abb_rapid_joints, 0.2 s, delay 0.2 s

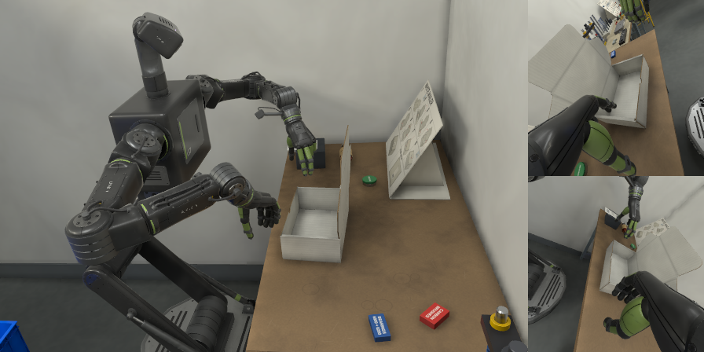R joints 57 84 -56 131 104 -60 -28, 326 -233 182, -1 -1 -100, 33 94 -1, 41, tips 15 19 124, 21 76 126, 4 74 125, -12 75 122, -27 77 109. L joints 52 66 -56 130 76 -62 4, 376 168 148, -1 0 -100, -57 82 0, 96, tips 15 13 123, 24 -106 124, 6 -106 125, -10 -40 69, -21 -38 62. Torso joints 386. Base. Camera 627 -1203 884, -23 85 -48, 97 20 -11
T_ROB_R: MoveAbsJ [56.8,83.7,-56.3,131.1,104.5,-59.8,-28.3], vmax, fine, tool0;
T_ROB_R: g_MoveTo 41.5;
T_ROB_R: Set_thumb [14.6,18.7,124.5];
T_ROB_R: Set_index [21.0,75.8,125.8];
T_ROB_R: Set_middle [4.2,74.5,125.2];
T_ROB_R: Set_ring [-12.4,74.8,121.6];
T_ROB_R: Set_little [-27.2,77.3,109.3];
T_ROB_L: MoveAbsJ [52.4,65.6,-55.7,129.8,76.2,-61.9,4.0], vmax, fine, tool0;
T_ROB_L: g_MoveTo 96.0;
T_ROB_L: Set_thumb [14.6,12.5,122.8];
T_ROB_L: Set_index [23.9,-106.0,124.2];
T_ROB_L: Set_middle [6.4,-106.3,125.2];
T_ROB_L: Set_ring [-10.1,-39.6,69.1];
T_ROB_L: Set_little [-20.8,-38.2,61.6];
Set_torso [385.7];
Set_base [0.0,0.0,0.0];

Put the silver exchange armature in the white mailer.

T_ROB_R: g_MoveTo 95.5;
T_ROB_R: Set_thumb [14.8,-11.6,123.4];
T_ROB_R: Set_index [24.0,106.2,124.4];
T_ROB_R: Set_middle [6.3,106.8,125.1];
T_ROB_R: Set_ring [-9.7,40.1,68.1];
T_ROB_R: Set_little [-21.1,37.7,64.1];
T_ROB_L: Set_thumb [14.8,12.0,123.2];
T_ROB_L: Set_index [23.9,-106.2,124.5];
T_ROB_L: Set_middle [6.5,-106.5,125.2];
T_ROB_L: Set_ring [-10.1,-39.6,67.1];
T_ROB_L: Set_little [-20.8,-39.2,59.8];
